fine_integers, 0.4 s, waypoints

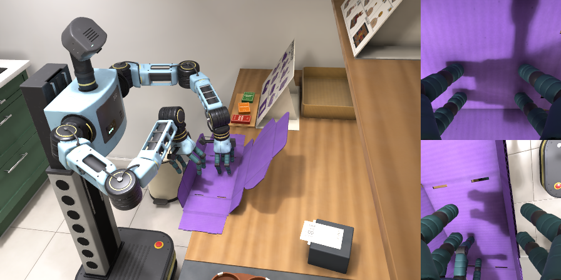R 418 -83 957, 20 1 -98, -96 21 -19, 65, tips 18 -42 131, 19 39 131, -19 38 132, -19 -42 131. L 524 43 879, 8 0 -100, 3 100 0, 56, tips 19 36 131, 19 -36 131, -19 -36 131, -19 36 131. Base. Camera 736 -1126 1838, -18 80 -58, 98 18 -6
41837,-8348,95718,-18639,23141,-1743,6512,1830,-4205,13092,1857,3927,13108,-1857,3807,13158,-1857,-4182,13104,52356,4311,87864,488,30626,6,5645,1859,3640,13089,1857,-3625,13071,-1857,-3631,13094,-1857,3620,13110,0,0,0

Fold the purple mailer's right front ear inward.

38648,-10471,97547,-14942,26682,396,6757,1831,-4150,13147,1857,4123,13103,-1857,4181,13113,-1857,-4202,13104,52334,4388,86984,488,30550,-22,6021,1872,3789,13104,1857,-3825,13271,-1857,-3689,13102,-1857,3571,13130,-13,-3,0
